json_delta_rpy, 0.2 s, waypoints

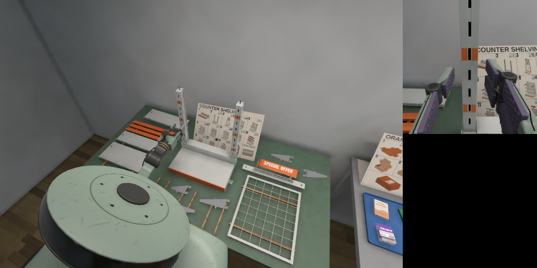R 771 294 1005, 100 1 1, 1 -100 0, 46. Base. Camera 58 -198 1796, 64 31 -70, 41 -91 -2

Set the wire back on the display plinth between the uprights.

{"arm": {"position": {"x": -2.4, "y": 0.2, "z": -0.1}, "rotation": {"roll": 0.0, "pitch": 0.1, "yaw": -0.1}}, "base": {"forward": 0.0, "left": 0.2, "turn_left": 0.0}}
